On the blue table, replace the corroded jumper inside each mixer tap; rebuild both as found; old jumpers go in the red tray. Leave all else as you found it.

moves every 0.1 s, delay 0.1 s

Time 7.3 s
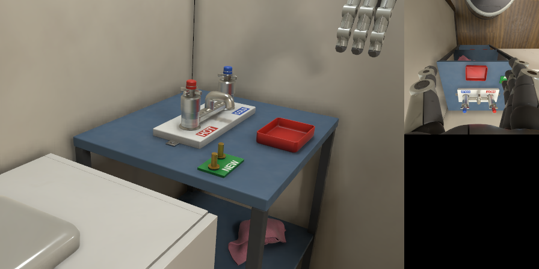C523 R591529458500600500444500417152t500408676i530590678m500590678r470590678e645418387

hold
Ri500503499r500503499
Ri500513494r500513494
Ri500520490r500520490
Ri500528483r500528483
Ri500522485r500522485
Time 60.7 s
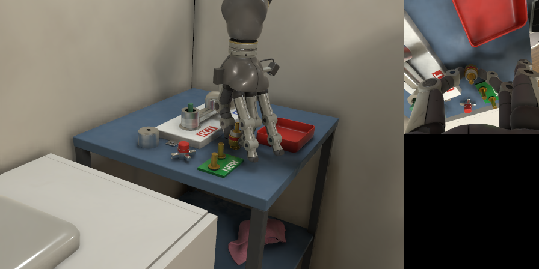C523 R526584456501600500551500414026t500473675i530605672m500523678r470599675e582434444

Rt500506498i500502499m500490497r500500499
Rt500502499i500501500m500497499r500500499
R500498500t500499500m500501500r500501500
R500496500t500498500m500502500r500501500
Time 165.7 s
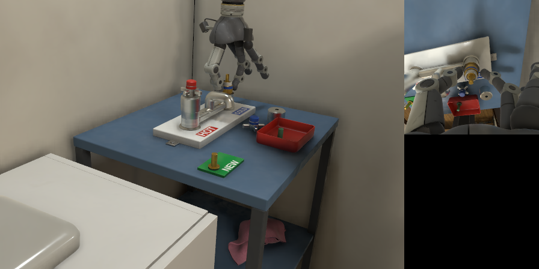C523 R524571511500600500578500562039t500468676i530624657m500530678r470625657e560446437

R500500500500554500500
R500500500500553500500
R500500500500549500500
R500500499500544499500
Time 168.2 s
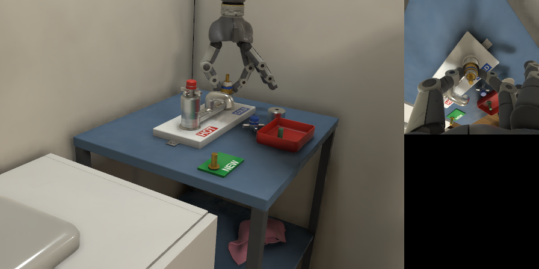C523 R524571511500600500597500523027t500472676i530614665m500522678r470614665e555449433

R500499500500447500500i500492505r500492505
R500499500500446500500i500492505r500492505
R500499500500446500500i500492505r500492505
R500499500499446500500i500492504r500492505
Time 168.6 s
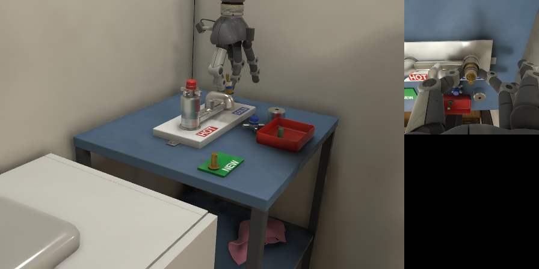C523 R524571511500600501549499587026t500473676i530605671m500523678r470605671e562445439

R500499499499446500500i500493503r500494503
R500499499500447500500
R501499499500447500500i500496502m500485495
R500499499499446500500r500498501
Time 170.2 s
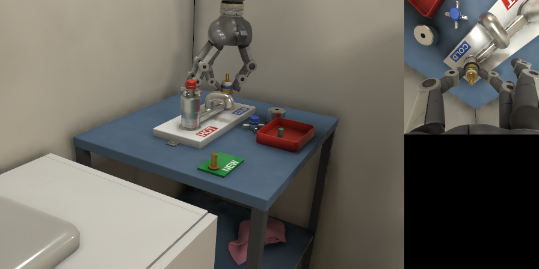C523 R524570511500600500402500481031t500472676i530594677m500526679r470596676e581443454

R500500500500527500500t500497500
R499500499500539500500t500499500i500502499m500503500r500502499
R500500500500549500500i500515492r500515492
R500500500500553500500i500520489r500517490
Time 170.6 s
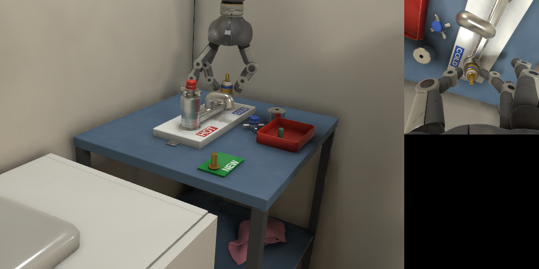C523 R524570511500600500404500529037t500468676i530595676m500529679r470597676e578443452

R500500500500554501500t500499500i500522486r500515490
R500500500500554500500i500516489r500511492
R501499500500554500500i500511491r500512490
R500500500500554500500r500510492
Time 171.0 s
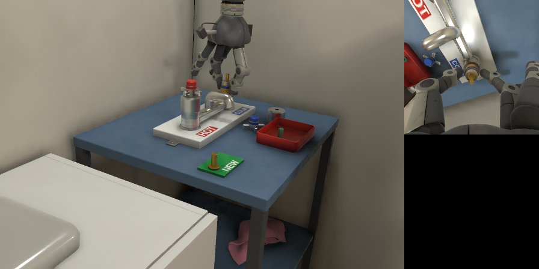C523 R524570511500600500457500590038t500468676i530620661m500530679r470616664e572443447

R500500500500554500500i500503497
R500500500500553500500
R501500500500554500500i500501499r500501499
R501500500500554500500
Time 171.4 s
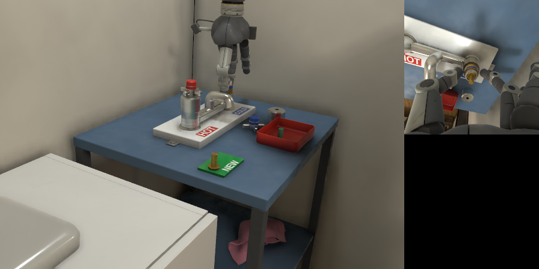C523 R524570511500600500537500593039t500468676i530624657m500530679r470624657e565444441

R500500500500553500500
R500500499500553500500
R500500499500554500500
R500500500500554500500
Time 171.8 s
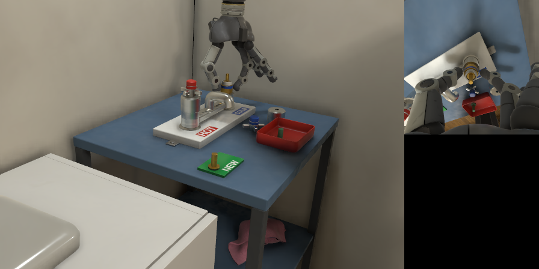C523 R524570511500600500594500535039t500468676i530624657m500530679r470625657e559447436

R500501500500553499500
R500500500500549499500
R500500500500544500500t500504500m500494499
R500500500500533500500t500505500
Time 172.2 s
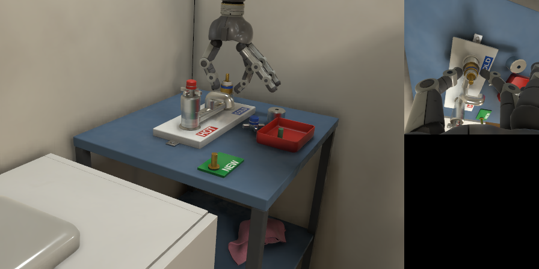C523 R524570511500600500591500459039t500468676i530624657m500530679r470625657e551451430

R501500500500522500500m500494499
Rt500504500m500495500
Rt500501500m500499500
R500500500500497500500t500504499i500498502m500495498r500498502
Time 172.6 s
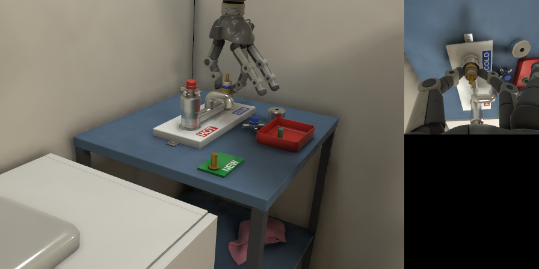C523 R524570511500600500576500435029t500471676i530624657m500524678r470625657e549453428

R500500500500494500500t500507498i500494505m500489496r500493506
R500500500500484500500t500510497i500493506m500486495
R500500500500473500500t500509497i500492506r500492506
R500500500500461500500t500510497i500492506m500486496r500492506
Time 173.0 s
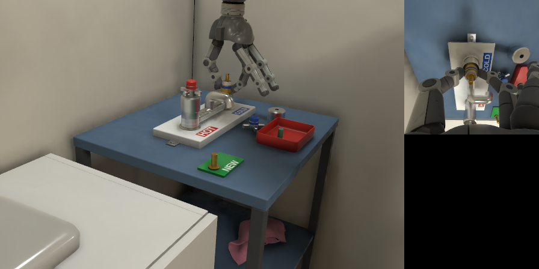C523 R524570511500600500584500445027t500472676i530620661m500523677r470620661e550453428

R500500500500451500500i500492506r500492506
R500499500500447500500i500492505r500492505
R500499500500446500500i500492505r500492505
R500500500500446500500i500492505r500492505
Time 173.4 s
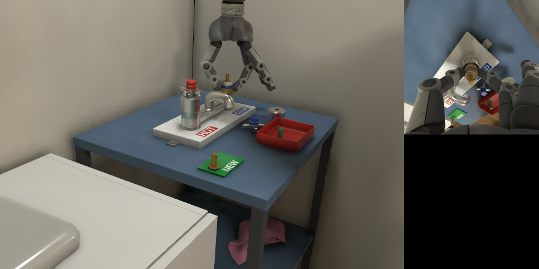C523 R524570511500600500598500522026t500473675i530609669m500522678r470609669e555449433

R500500500500446500500i500492505r500492505
R500500499500446501500i500492504r500492504
R500500499500446501500i500493503
R501500499500446500500
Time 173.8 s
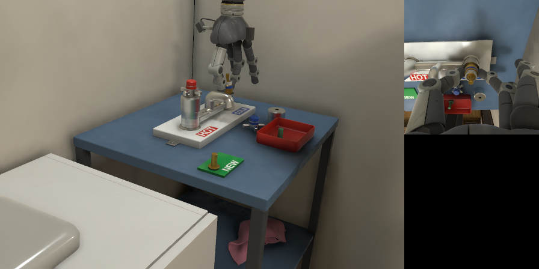C523 R524570511500600500550500587026t500473675i530599674m500523678r470599674e562445439

R501500500500446500500i500496502r500496502
R500500500499447500500
R501500500499447500500
R501500499500446500500
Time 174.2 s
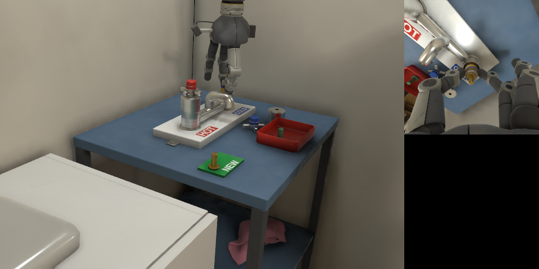C523 R524570511500600500480500598026t500473675i530595676m500523678r470596676e569443445

R501500499500446500500
R501500500500446500500
R500500500500446500500
R500500500500450499500
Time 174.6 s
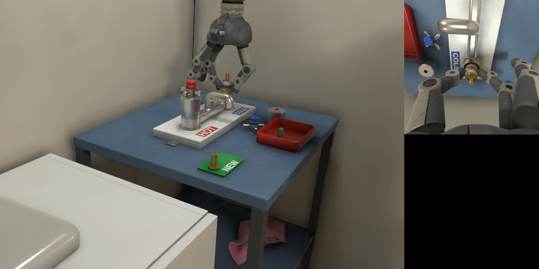C523 R524570511500600500409499542026t500474675i530594676m500523678r470595677e576443450

R501500500500456499500
R501500500500467500500
R501500500500478500500
R500500500500488500500
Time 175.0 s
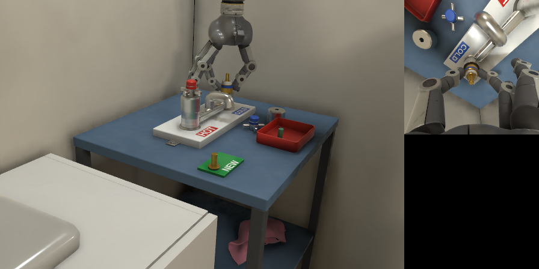C523 R524570511500600500401500488026t500474675i530594677m500523678r470595677e581443454

hold
hold
R500500500500502500500t500506498m500489496
Rt500502499m500496499
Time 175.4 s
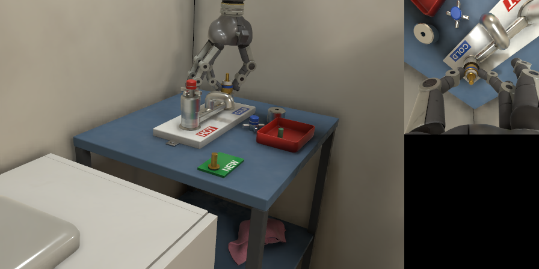C523 R524570511500600500403500477026t500474675i530594677m500523678r470595677e581443454

R501500500500503499500t500499500m500501500
R501500500500506499500t500498500m500502500
R500500500500516500500t500497500m500503500
R500500500500527500500t500496500m500503500
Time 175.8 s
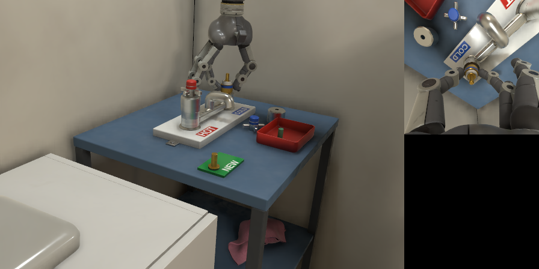C523 R524570511500600500401500486030t500472675i530594677m500526678r470595677e581443454

R500500500500539500500m500503500
R499500500500549500500t500499500i500504498m500503500r500504498
R500499500500553500500t500499500i500516491r500517491
R500499500500554500500i500517491r500520488
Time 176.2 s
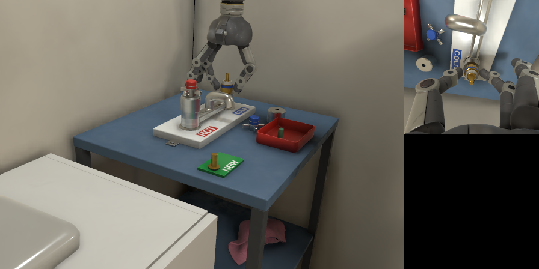C523 R524570511500600500408500539036t500469676i530595676m500529678r470595676e576443451

R500500500500554500500i500516490r500520487
R500500500500554500500i500515490r500514490
R501500500500554500500i500513490r500510492
R501500500500554500500r500506495
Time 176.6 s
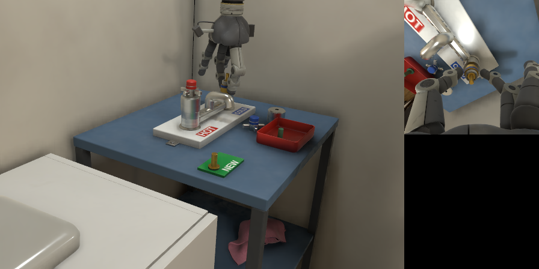C523 R524570511500600500477500597038t500468676i530618663m500530678r470620661e570443445

R500500500500553500500i500504497
R500500500500553500500i500504496r500502498
R500500500500554500500i500503497
R500500500501554500500
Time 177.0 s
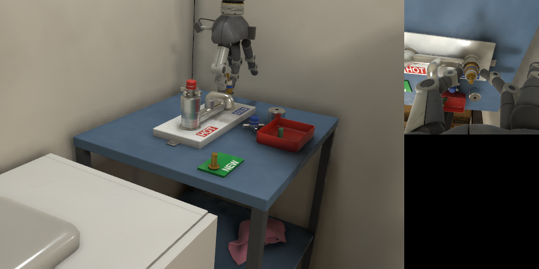C523 R524570511500600500555500583038t500468676i530624658m500530678r470624658e564445440

R500500500501554500500r500503497
R501500499500554500500
R501500500500554500500
R500501500500553500500
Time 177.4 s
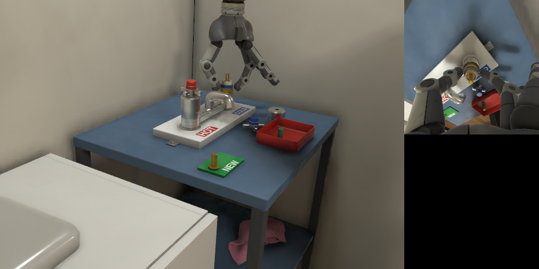C523 R524570511500600500599500515038t500468676i530624657m500530678r470622659e557447434

R499500499500549500500
R500500499500544500500t500504500m500495500r500503498
R501500500500533500500
R501500500500522500500t500504500m500495500
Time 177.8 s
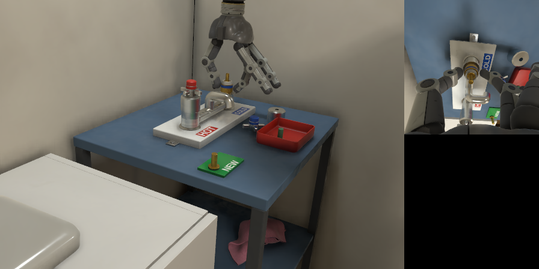C523 R524570511500600500584500446035t500470676i530624657m500528678r470623658e550452429

R500500500500510500500t500504500m500495500
R500500500500501500500t500499500m500495500
R501500501500497499500m500498500
R500500500500494500500t500503499i500499501m500495498r500499501
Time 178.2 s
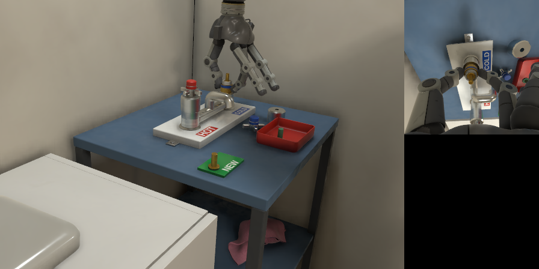C523 R524570511500600500576500435029t500472676i530624657m500524679r470624657e549453427

R500500500500484500500t500508498i500493506m500490496r500494505
R500500500500473500500t500511497m500485494r500493506
R500499501500461500500i500492506r500492506
R500499501500451500500i500492506r500492506
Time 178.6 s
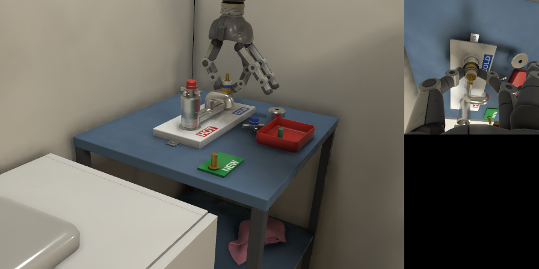C523 R524570511500600500589500455026t500473675i530620661m500522678r470620661e550452429

R500499500500447500500i500492506r500492506
R500499500500446500500i500492505r500492505
R500499500500446500500i500492505r500492505
R500499500500446500500i500492505r500492505
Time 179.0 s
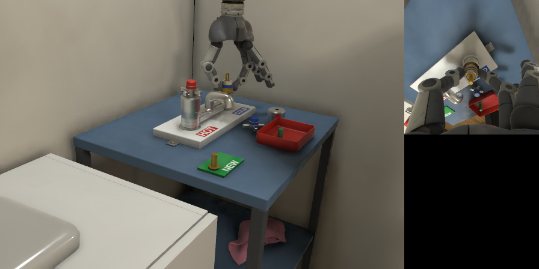C523 R524570511500600500591500541026t500473675i530609669m500522678r470609668e557447434

R500499500500446500500i500492505r500492505
R500499500500446500500i500492504r500492505
R500499499499446500500r500492504
R500499499499446500500
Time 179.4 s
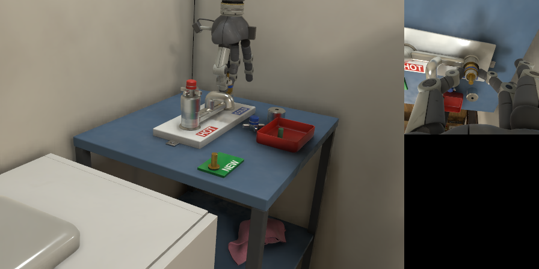C523 R524570511500600501531499595026t500473675i530599674m500522678r470600674e564444440

R500499499500446500500i500496502
R500499499500446500500r500498501
R500499499499446500500
R501499500499447500500
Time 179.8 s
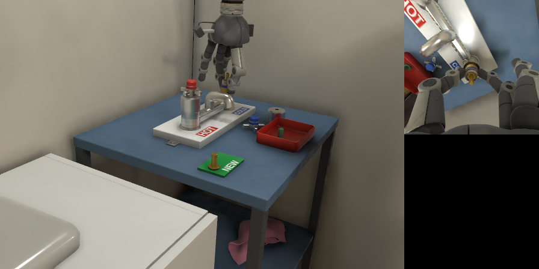C523 R524570511500600501451500587026t500473675i530595676m500523678r470596676e571443446

R501499500500447500500
R501499499500447500500
R500499499500450500500
R501499499500456500500
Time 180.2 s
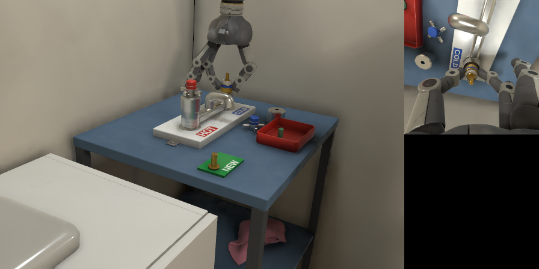C523 R524570511500600500406500533026t500473675i530594677m500523678r470595676e577443451

R501499499500466500500
R501499500499478500500t500506498m500489496
R501499500499490500500t500502499m500496499
R500499500500499500500t500499500m500501500
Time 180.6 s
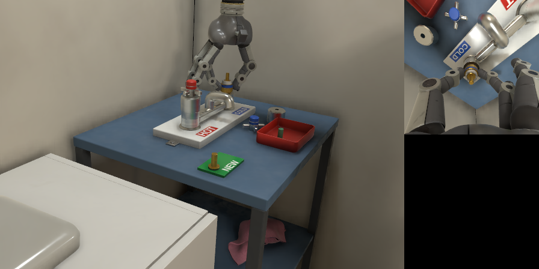C523 R524570511500600500402500479026t500473675i530594677m500523678r470595676e581443454

R500499499500503500500t500497500m500502500
R500500499500506500500t500496500m500503500
R500500500500515500500t500496500m500503500
R500500500500526500500i500504498m500504500r500504498
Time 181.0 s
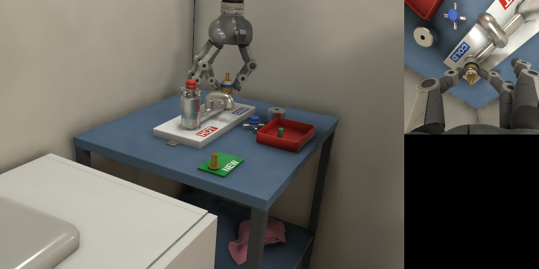C523 R524570511500600500401500486032t500470675i530594677m500526678r470595676e581443454

R500500500500540500500t500499500i500517491r500516491
R500500500500550499500i500523486r500519489
R500499500500553500500i500521486m500501500r500519488
R500500500500553500500t500499500i500514490m500501500r500515489
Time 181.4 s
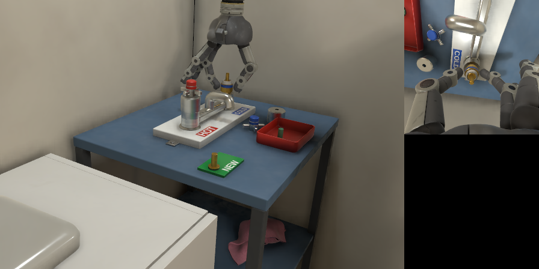C523 R524570511500600500412500548038t500468676i530612667m500529678r470611668e577443450

R501500501500554500500i500509493r500510492
R500500501500554500500i500505496r500507494
R500500500500554500500i500502498
R501500499500554500500i500501499
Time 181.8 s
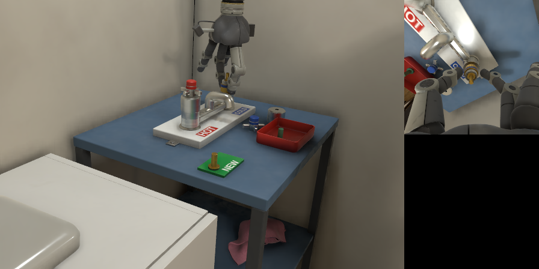C523 R524570511500600500476500597039t500468676i530624658m500530678r470623658e571443445

R501500499500554500500
R500500500500553500500i500503497
R500500500500553500500
R500500500500554500500
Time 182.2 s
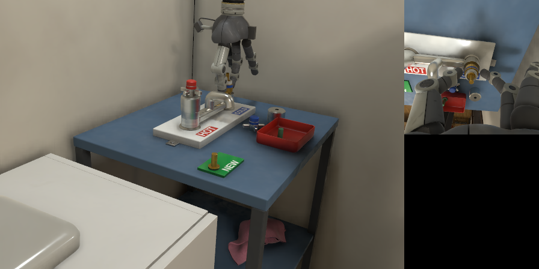C523 R524570511500600500555500583039t500468676i530623659m500530678r470624657e564444440

R501500500500554500500
R501500500500553500500
R500500500500554500500
R500500499500553499500
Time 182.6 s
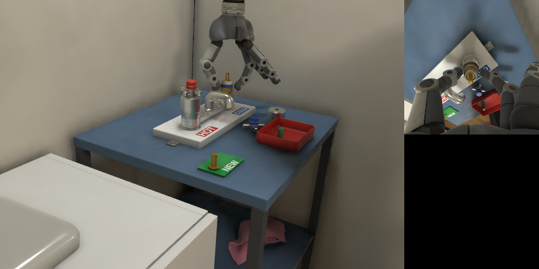C523 R524570511499600500599501515039t500468676i530622659m500530678r470624657e557447434

R500500500500549499500
R500500500500544500500
R500500500500534500500
R500500500500522500500
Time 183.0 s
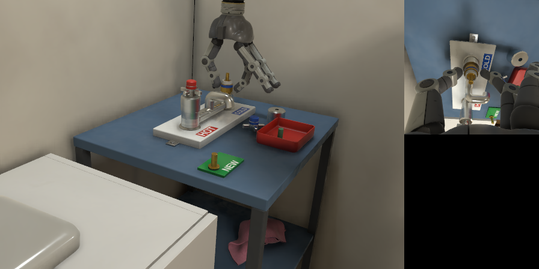C523 R524570511500600500584500446039t500468676i530622659m500530678r470624657e550452429

R500500500500511500500
hold
hold
hold
R500500500t500504500i500502498m500495500
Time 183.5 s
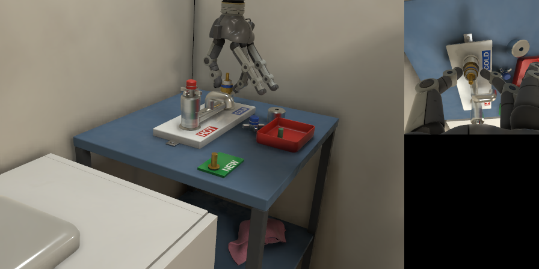C523 R524570511500600500576500434039t500468676i530622659m500530678r470624657e548453427

R500500500500499500500
R500500500500498500500t500504500m500495500
R500500500500497500500t500504500m500495500
R500500500500497500500t500501500m500495500
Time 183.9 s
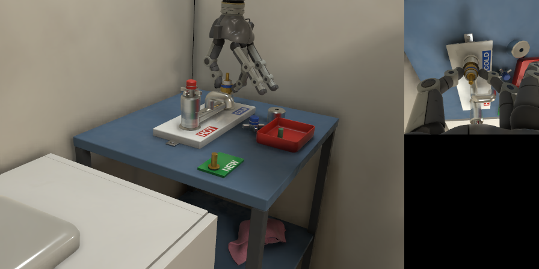C523 R524570511500600500577500436032t500471676i530621660m500526678r470624657e549453427

R500500500500494500500m500499500
R500500500500485500500t500503499i500502498m500494498r500499501
R500500500500474500500t500507498i500499501m500489496r500493506
R500499500500461500500t500510497i500495504m500485494
